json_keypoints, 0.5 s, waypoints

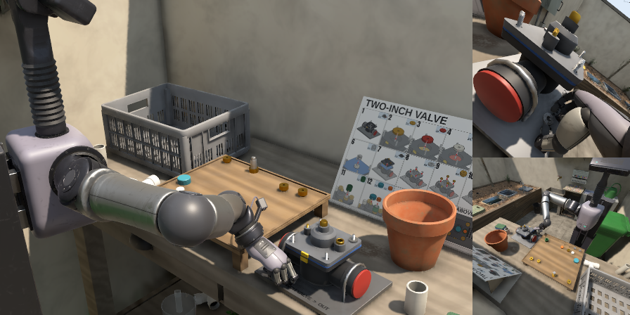R 403 -327 10, 24 5 -97, 19 -98 0, 16, tips 14 19 90, 14 60 91, 5 37 62, -8 34 55. Base. Camera -179 -1133 768, 47 78 -42, 85 -53 -4
{"arm": {"points": [374.2, -333.0, 125.8, 399.8, -309.4, 9.6, 406.7, -344.9, 9.5], "thumb": [14.0, 19.4, 90.4], "index": [14.2, 59.8, 91.3], "middle": [5.0, 36.5, 62.4], "ring": [-8.2, 34.0, 55.5]}, "base": [0.0, 0.0, 0.000]}

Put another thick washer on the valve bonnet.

{"arm": {"points": [373.8, -332.8, 123.3, 399.9, -312.0, 7.1, 405.6, -341.4, 7.0], "thumb": [14.0, 23.5, 90.2], "index": [14.2, 56.0, 91.2], "middle": [5.2, 36.9, 62.8], "ring": [-8.2, 34.0, 55.6]}, "base": [0.0, 0.2, 0.001]}
